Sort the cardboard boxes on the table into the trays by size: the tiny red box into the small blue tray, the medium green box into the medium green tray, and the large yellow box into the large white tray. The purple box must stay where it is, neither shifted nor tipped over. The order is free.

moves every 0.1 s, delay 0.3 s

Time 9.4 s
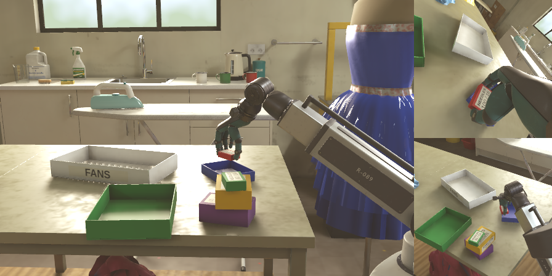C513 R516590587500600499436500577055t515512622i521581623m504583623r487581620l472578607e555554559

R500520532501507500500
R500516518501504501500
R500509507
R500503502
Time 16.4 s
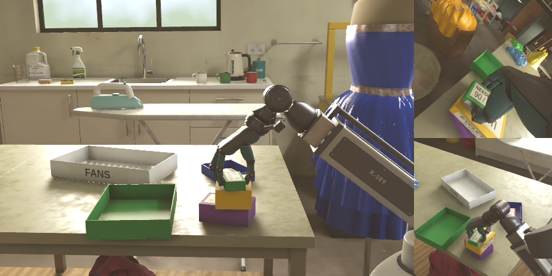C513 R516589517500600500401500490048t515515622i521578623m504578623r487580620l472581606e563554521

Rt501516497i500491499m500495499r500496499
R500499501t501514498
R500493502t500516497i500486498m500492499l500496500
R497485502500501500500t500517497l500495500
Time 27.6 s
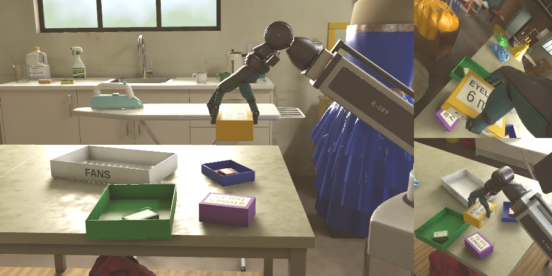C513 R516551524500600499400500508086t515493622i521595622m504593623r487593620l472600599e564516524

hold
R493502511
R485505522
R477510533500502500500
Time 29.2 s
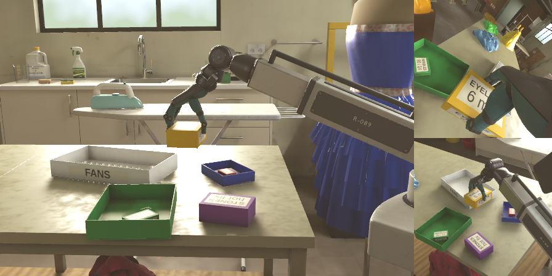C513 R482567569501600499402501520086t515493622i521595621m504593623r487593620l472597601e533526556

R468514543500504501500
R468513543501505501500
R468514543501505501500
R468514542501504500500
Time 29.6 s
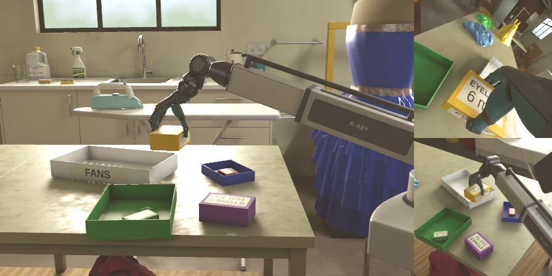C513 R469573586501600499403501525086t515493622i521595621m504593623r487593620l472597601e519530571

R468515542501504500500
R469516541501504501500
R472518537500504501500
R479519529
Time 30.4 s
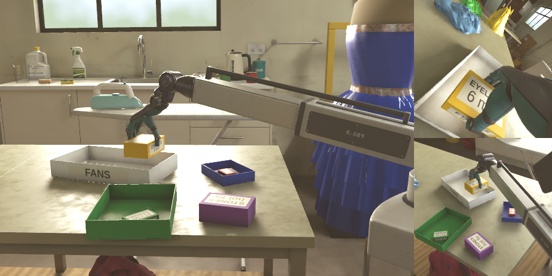C513 R445588618501600499406501535086t515493622i521595621m504593623r487593620l472597601e493541598

hold
hold
hold
hold
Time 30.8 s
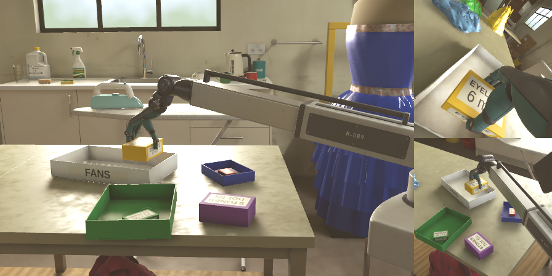C513 R444590619501600500406501535086t515493622i521595621m504593623r487593620l472597601e492544600

R501497500
hold
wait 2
R501510501
R501521501
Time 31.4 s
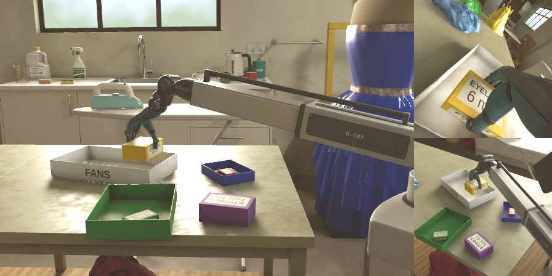C513 R444589619501600500406501535086t515493622i521595621m504593623r487593620l472597601e492544600

R501528500
R501528500
R501524500
R500516501501500501500
R501510501
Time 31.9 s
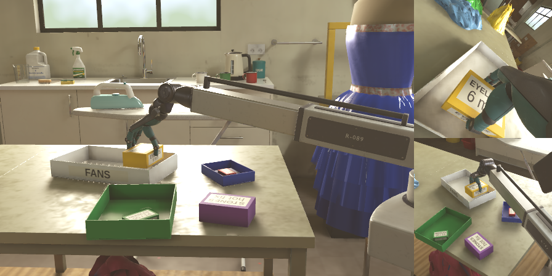C513 R444597619501600500406501535086t515493622i521595621m504593623r487593620l472597601e492551600

R501507500
hold
hold
Rt503530501r500498500l500499501
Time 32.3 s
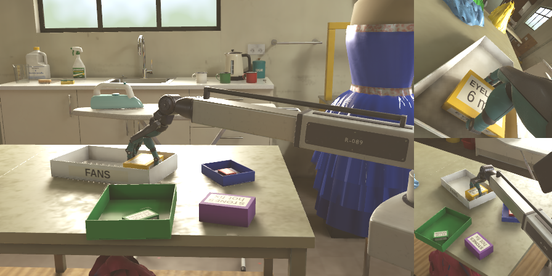C513 R444605619500600501406500535086t515493622i521595621m504593623r487593620l472597601e493558600

hold
R501500501t502523502i500487502
Rt500508501i500496501m500499500r500499500l500501500
Rt499500500i500501500m500501500r500501500
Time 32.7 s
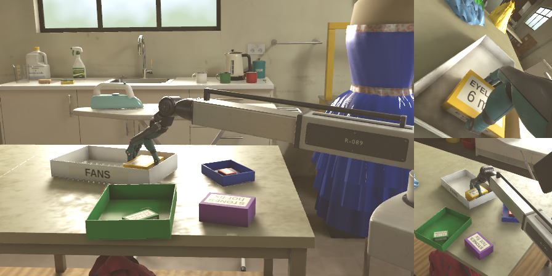C513 R444606619500600501406500535086t515493622i521595621m504593623r487593620l472596601e493559599

Rt499499500l500502499
Rm500501500r500502500
Rt499500500i500499500m500501500l500502499
Rt499500500i500501499m500503500r500504500l500503499
Ri500505498m500507500r500507500l500504498
Rt500499500i500506498m500510500r500507501
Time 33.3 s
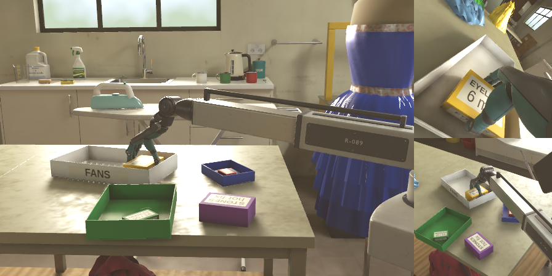C513 R444606619500600501406500535091t515491622i521598621m504595623r487595620l472598601e493559600

R500493501i500505498l499502499
R500484501i500502499r500502500
R502472500r500503499
R505462498i500499500
R510455495
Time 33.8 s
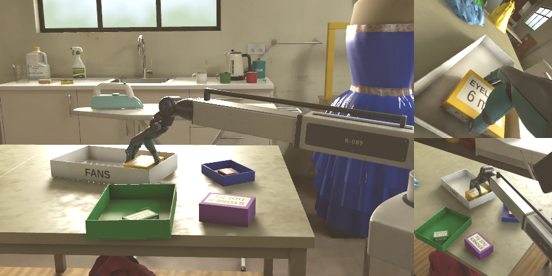C513 R444606619500600501406500535093t515490622i521604619m504604623r487603620l472601599e493559600

R515451493
R519451491
R520453491
R517462492
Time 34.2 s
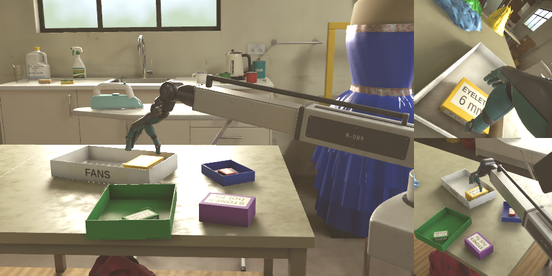C513 R446591618500600501406500535093t515490622i521603619m504605623r487606620l472601599e495546598

R512472495
R506485498
R502494500
R501499501
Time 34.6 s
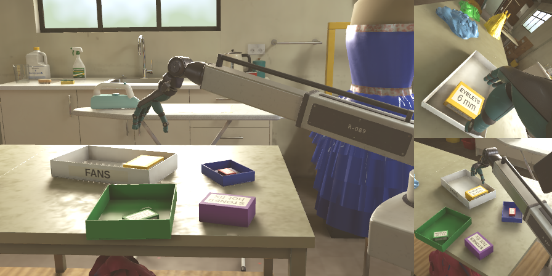C513 R454573614500600501406499535093t515490622i521603619m504605623r487606619l472601598e502530595

hold
hold
hold
hold
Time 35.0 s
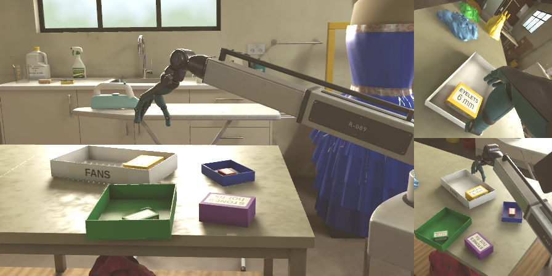C513 R455569613500600501406500535093t515490622i521603619m504605623r487606619l472601598e503526594

R500500501
hold
hold
hold
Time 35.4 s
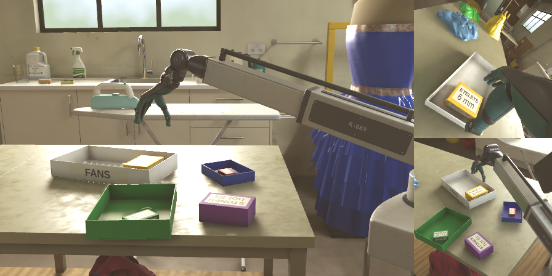C513 R455569613500600501406500535093t515490622i521603619m504605623r487606619l472601598e503527594

hold
hold
hold
hold
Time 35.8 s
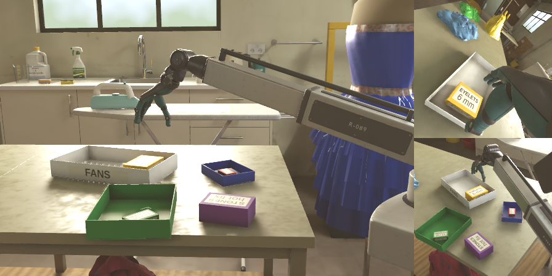C513 R455569613500600501406500535093t515490622i521603619m504605623r487606619l472601598e503527594

done
